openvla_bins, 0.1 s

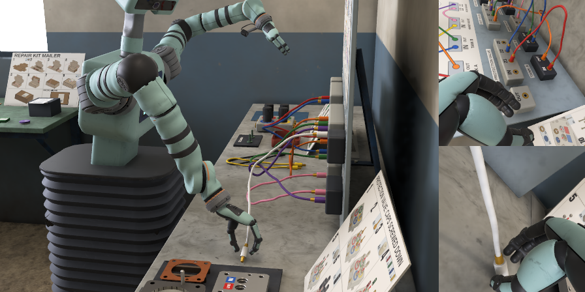R 61 244 1421, 8 98 17, 91 -1 -40, 28, tips 13 19 104, 18 59 105, 3 59 105. L 234 -345 2159, 62 72 31, -16 -28 95, 27, tips 13 -19 105, 18 -59 105, 3 -59 106. Base. Camera 659, -2 -96 -28

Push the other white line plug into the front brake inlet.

128 129 128 128 128 128 88 128 128 128 128 128 128 128 128 128 128 128 128 128 128 128 86 128 128 128 128 128 128 128 128 128 128 128 128
